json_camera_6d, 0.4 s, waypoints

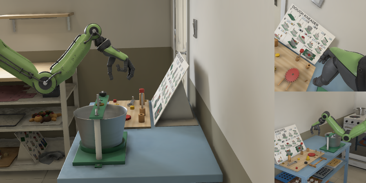R -73 -63 1725, 3 97 23, 100 -3 0, 59, tips 15 10 124, 24 82 125, 6 85 125, -10 40 66. Base. Camera 571, -3 -97 -24
{"arm": {"position": [-0.073, -0.063, 1.725], "rotation": [-0.005, -0.234, 0.972, 0.999, -0.032, -0.002], "gripper": 0.059, "thumb": [0.015, 0.010, 0.124], "index": [0.024, 0.082, 0.125], "middle": [0.006, 0.085, 0.125], "ring": [-0.010, 0.040, 0.066]}, "base": [0.000, 0.000, 0.000]}

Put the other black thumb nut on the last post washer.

{"arm": {"position": [-0.091, -0.088, 1.845], "rotation": [-0.372, -0.208, 0.904, 0.927, -0.124, 0.353], "gripper": 0.043, "thumb": [0.015, 0.018, 0.124], "index": [0.024, 0.075, 0.125], "middle": [0.006, 0.075, 0.125], "ring": [-0.010, 0.040, 0.066]}, "base": [0.000, 0.000, 0.000]}
